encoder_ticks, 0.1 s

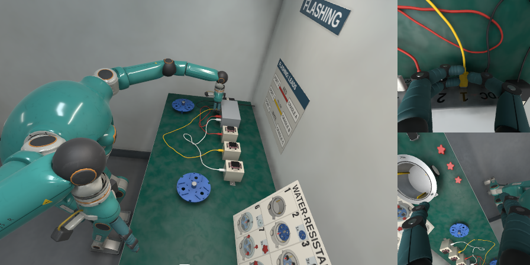R joints 118 118 -57 113 120 -115 -123, 336 -428 278, 0 0 -100, -90 43 0, 126, tips 0 -75 146, 12 74 147, -12 74 147. L joints 107 67 -84 48 96 -83 -86, 647 458 31, 2 9 -100, 2 100 9, 7, tips 0 14 129, 12 -7 130, -12 -13 131. Torso joints 373. Base. Camera 499 -630 769, 4 76 -65, 99 3 10
3389,3388,1398,3329,3411,742,645,126,0,-75,146,12,74,147,-12,74,147,3263,2809,1097,2591,3143,1099,1066,7,0,14,129,12,-7,130,-12,-13,131,373,0,0,2048

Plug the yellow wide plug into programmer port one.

3388,3384,1397,3327,3409,742,645,126,0,-75,146,12,74,147,-12,74,147,3267,2778,1099,2536,3142,1098,1042,0,0,4,122,12,2,125,-12,-2,125,373,0,0,2048
